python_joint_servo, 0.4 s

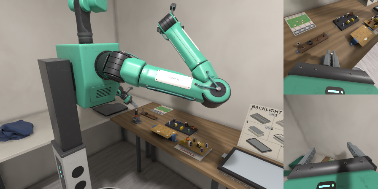R joints 59 57 -10 141 -113 68 38, 477 -219 745, 83 55 -7, 55 -84 0, 110. L joints 28 55 -62 113 -141 35 15, 530 182 147, 50 -50 -70, -70 -71 0, 4. Torso joints 827. Base. Camera -336 -841 690, 64 70 -31, 73 -68 -3
right.servo_j([1.036, 1.001, -0.170, 2.452, -1.974, 1.189, 0.663])
right.gripper.move(0.110)
left.servo_j([0.493, 0.959, -1.087, 1.975, -2.458, 0.606, 0.264])
left.gripper.move(0.004)
torso.move(0.827)
base.move(0.000, 0.000, 0.000)

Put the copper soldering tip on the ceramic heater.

right.servo_j([1.033, 1.001, -0.169, 2.453, -1.975, 1.188, 0.662])
left.servo_j([0.497, 0.961, -1.087, 1.978, -2.453, 0.609, 0.262])
left.gripper.move(0.027)
